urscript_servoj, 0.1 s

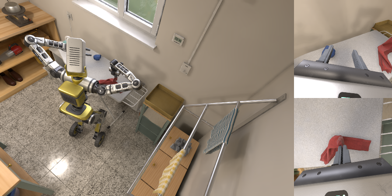R joints 137 63 -109 136 -70 88 80, 312 -215 1004, 19 0 -98, -18 -98 -3, 3. L joints -12 129 14 133 -104 1 34, 437 142 1058, 63 -64 -44, -75 -65 -14, 60. Torso joints 329. Base. Camera -681 -676 2195, 60 6 -80, 33 -93 18
servoj([2.3932, 1.1017, -1.9087, 2.3765, -1.2141, 1.5377, 1.4032]) # right
rq_move(249) # right
servoj([-0.2084, 2.2435, 0.2460, 2.3271, -1.8193, 0.0129, 0.5969]) # left
rq_move(116) # left
set_torso([0.329])
set_base([0.000, 0.000, 0.0000])

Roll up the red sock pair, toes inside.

servoj([2.3889, 1.1578, -1.9315, 2.4140, -1.2233, 1.5650, 1.4663]) # right
rq_move(255) # right
servoj([-0.2101, 2.2383, 0.2490, 2.3277, -1.8210, 0.0166, 0.5958]) # left
